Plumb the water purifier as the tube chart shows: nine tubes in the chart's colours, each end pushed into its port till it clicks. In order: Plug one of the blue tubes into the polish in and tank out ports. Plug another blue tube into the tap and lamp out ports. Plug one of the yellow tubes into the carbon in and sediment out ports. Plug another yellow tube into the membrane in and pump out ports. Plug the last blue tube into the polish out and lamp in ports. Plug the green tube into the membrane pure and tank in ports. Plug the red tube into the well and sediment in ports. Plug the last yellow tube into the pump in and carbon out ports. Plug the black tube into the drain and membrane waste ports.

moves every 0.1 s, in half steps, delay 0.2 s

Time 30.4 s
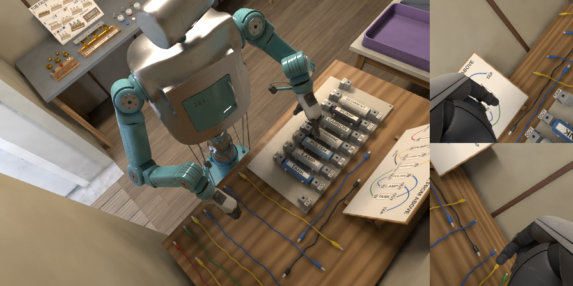C561 R473721297500598478587489452024t515519625i516574626m506544574e391709338 L547701367500600500449500586072t515512623i516394624m506457574e554704436

R495478491486468503500t500501500i500499500m499500500
R494478489487468504500t501512498i501492498m500500499
R493478492487466504500t499496501i499508502m500500501
R492478490486466503500i499506501
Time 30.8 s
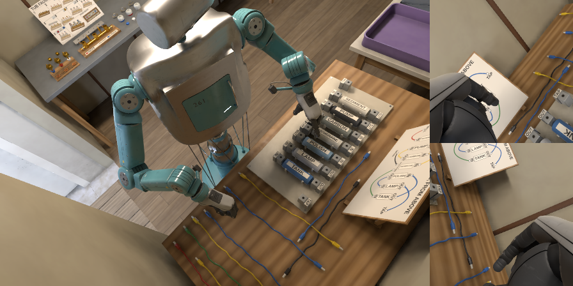C561 R472717295504595469596487473010t516528623i516561624m506543573e385704333 L547701367500600500449500586072t515512623i516394624m506457574e554704436

R492478490486466503500
R492478490487466504500
R495480491487468504500t500499500
R495480491486468503500
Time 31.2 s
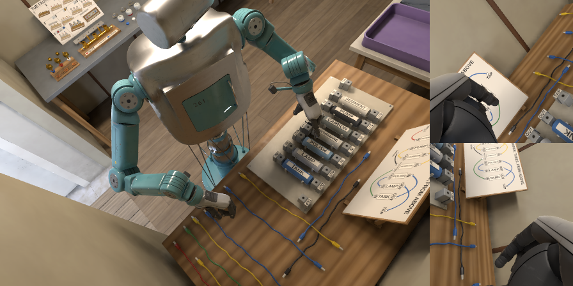C561 R470711292511591460599489503017t515525624i515569625m506543574e379698329 L547701367500600500449500586072t515512623i516394624m506457574e554704436

R493478492486466503500
R492478490487466504500
R492480490487466504500
R494482489489470504500
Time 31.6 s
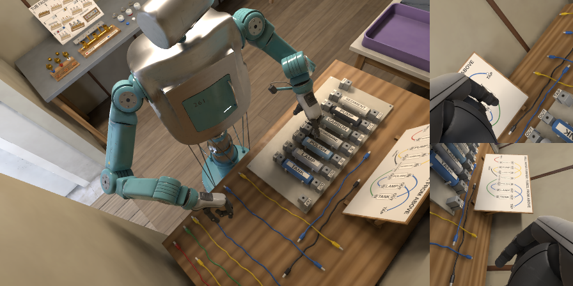C561 R469706290520587455596493529017t515524624i515569625m506543574e376692325 L547701367500600500449500586072t515512623i516394624m506457574e554704436

R496484493491476503500
R496488495492482503500
R497492497494488502500
hold
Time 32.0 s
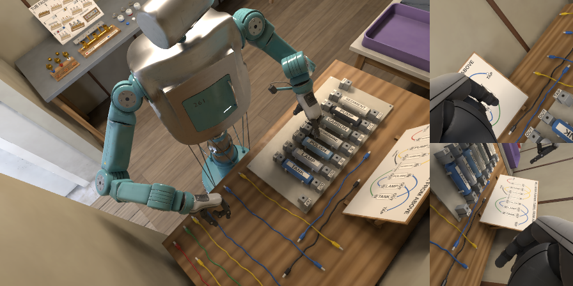C561 R468702288527584452588499548017t515524624i515569625m506543574e375688322 L547701367500600500449500586072t515512623i516394624m506457574e554703436

hold
hold
hold
L499502498501506497500
L499504492504518494500
